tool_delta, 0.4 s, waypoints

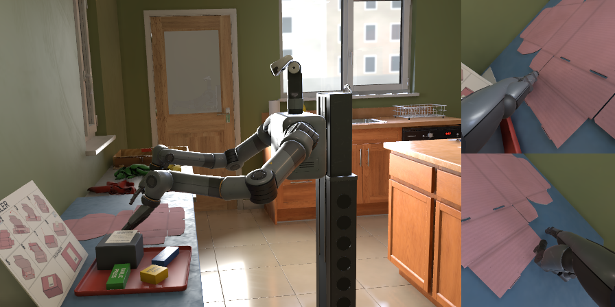R -384 532 2000, 21 98 7, -93 22 -30, 0, tips 36 81 87, 33 143 96, 6 41 65, -13 37 59. L -313 535 1479, 22 98 -2, 97 -22 -10, 27, tips 59 -103 74, 33 -140 100, 6 -153 101, -22 -144 97. Base. Camera 1351, -1 16 99, 100 4 0

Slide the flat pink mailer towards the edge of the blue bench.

R501503515500500500500t500500499i500500500m500500500r500500500 L499498513500500500501t500500500i500498497r500500500 B500500500
